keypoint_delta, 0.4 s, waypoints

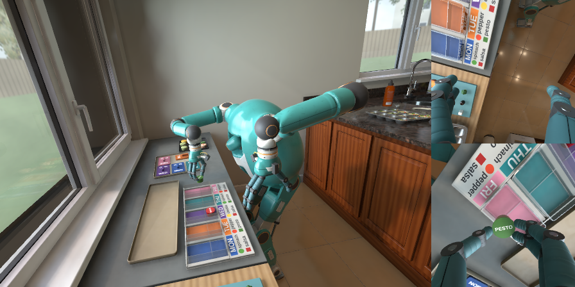R -135 515 955, -1 100 -2, -54 -2 -84, 33, tips 0 -26 145, 12 26 146, -12 23 146. L 137 412 583, 2 100 -1, 92 -1 39, 126, tips 0 83 141, 12 -82 142, -12 -82 142. Base. Camera 604, -3 34 94, 100 9 0

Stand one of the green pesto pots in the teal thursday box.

R534502404494500485509500510t500503499i500495499m500499500 L500500500500500500500500500t500500501i500499500m500499500 B500500500
